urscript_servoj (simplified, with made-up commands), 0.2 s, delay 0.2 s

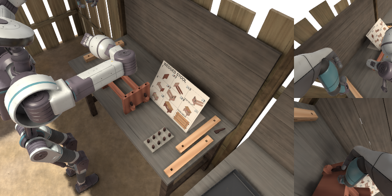R joints 99 -1 -105 95 47 -105 88, 613 175 170, 2 -45 -89, 100 -1 3, 11, tips 22 34 153, 24 77 153, 9 54 93. L joints 103 78 -63 112 93 -77 10, 605 399 512, 0 0 -100, -91 42 0, 19, tips 24 -31 133, 26 -86 135, 8 -54 93. Torso joints 531. Base. Camera 49 -942 1323, 38 48 -79, 78 -62 0
right: servoj([1.7347, -0.0095, -1.8280, 1.6515, 0.8161, -1.8254, 1.5438])
right: rq_move(231)
right: set_thumb([0.022, 0.034, 0.153])
right: set_index([0.024, 0.077, 0.153])
right: set_middle([0.009, 0.054, 0.093])
left: servoj([1.7908, 1.3679, -1.0922, 1.9592, 1.6227, -1.3407, 0.1736])
left: rq_move(215)
left: set_thumb([0.024, -0.031, 0.133])
left: set_index([0.026, -0.086, 0.135])
left: set_middle([0.008, -0.054, 0.093])
set_torso([0.531])
set_base([0.000, 0.000, 0.0000])

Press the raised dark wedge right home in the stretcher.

right: servoj([1.7224, -0.0007, -1.8340, 1.6479, 0.8216, -1.8119, 1.5335])
right: rq_move(221)
right: set_thumb([0.018, 0.031, 0.153])
right: set_index([0.023, 0.082, 0.155])
right: set_middle([0.009, 0.054, 0.092])
left: servoj([1.7932, 1.3641, -1.0911, 1.9559, 1.6216, -1.3433, 0.1738])
left: rq_move(214)
left: set_thumb([0.024, -0.030, 0.133])
left: set_middle([0.008, -0.054, 0.092])
set_base([0.000, 0.000, 0.0002])
